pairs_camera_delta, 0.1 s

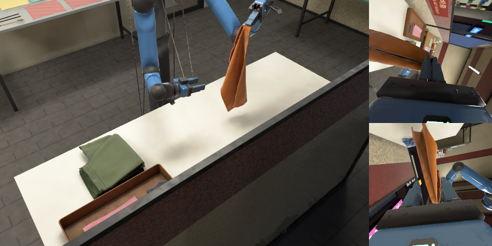R 70 -189 1518, 84 -23 49, -52 -59 62, 52. L 296 -450 1439, -55 78 -31, -20 -49 -85, 6. Base. Camera 1246, 0 -72 -69

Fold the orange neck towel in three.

R: position x=+0 y=+0 z=+0 | L: position x=+0 y=+0 z=+0 grip=+1 | base forward=+0 left=+0 turn_left=+0.0
